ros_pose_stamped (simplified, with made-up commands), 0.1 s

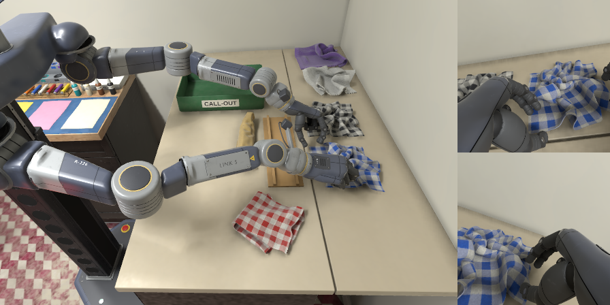R 839 -86 39, 43 21 -88, 90 -20 40, 30, tips 15 24 124, 24 69 126, 6 69 126, -10 40 66, -22 39 59. L 796 61 40, 18 -45 -87, -97 -23 -8, 32, tips 15 -23 125, 24 -70 125, 6 -70 125, -10 -40 66, -21 -39 60. Base. Camera 602 -599 641, -8 71 -70, 100 4 -7
right_pose: {position: {x: 0.8392, y: -0.0856, z: 0.0390}, orientation: {x: 0.736, y: 0.629, z: 0.241, w: 0.063}}
right_gripper: {position: 0.0299}
right_thumb: {thumb_x: 0.0151, thumb_y: 0.0244, thumb_z: 0.1243}
right_index: {index_x: 0.0236, index_y: 0.0692, index_z: 0.1256}
right_middle: {middle_x: 0.0062, middle_y: 0.0694, middle_z: 0.1255}
right_ring: {ring_x: -0.0098, ring_y: 0.0403, ring_z: 0.0656}
right_little: {little_x: -0.0216, little_y: 0.0388, little_z: 0.0592}
left_pose: {position: {x: 0.7955, y: 0.0612, z: 0.0402}, orientation: {x: 0.754, y: -0.607, z: 0.219, w: 0.124}}
left_gripper: {position: 0.0322}
left_thumb: {thumb_x: 0.0149, thumb_y: -0.0230, thumb_z: 0.1246}
left_index: {index_x: 0.0236, index_y: -0.0699, index_z: 0.1254}
left_middle: {middle_x: 0.0061, middle_y: -0.0705, middle_z: 0.1253}
left_ring: {ring_x: -0.0099, ring_y: -0.0404, ring_z: 0.0663}
left_little: {little_x: -0.0213, little_y: -0.0392, little_z: 0.0599}
base: {forward: 0.0000, left: 0.0000, turn_left: 0.000}

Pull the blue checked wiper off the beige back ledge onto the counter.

right_pose: {position: {x: 0.8419, y: -0.0854, z: 0.0381}, orientation: {x: 0.735, y: 0.629, z: 0.244, w: 0.065}}
right_thumb: {thumb_x: 0.0154, thumb_y: 0.0243, thumb_z: 0.1240}
right_index: {index_x: 0.0236, index_y: 0.0688, index_z: 0.1251}
right_middle: {middle_x: 0.0062, middle_y: 0.0688, middle_z: 0.1250}
right_ring: {ring_x: -0.0098, ring_y: 0.0404, ring_z: 0.0655}
right_little: {little_x: -0.0212, little_y: 0.0393, little_z: 0.0600}
left_pose: {position: {x: 0.7971, y: 0.0609, z: 0.0385}, orientation: {x: 0.756, y: -0.604, z: 0.220, w: 0.123}}
left_gripper: {position: 0.0323}
left_thumb: {thumb_x: 0.0152, thumb_y: -0.0224, thumb_z: 0.1244}
left_index: {index_x: 0.0236, index_y: -0.0701, index_z: 0.1255}
left_middle: {middle_x: 0.0060, middle_y: -0.0700, middle_z: 0.1254}
left_ring: {ring_x: -0.0099, ring_y: -0.0405, ring_z: 0.0663}
left_little: {little_x: -0.0209, little_y: -0.0385, little_z: 0.0594}
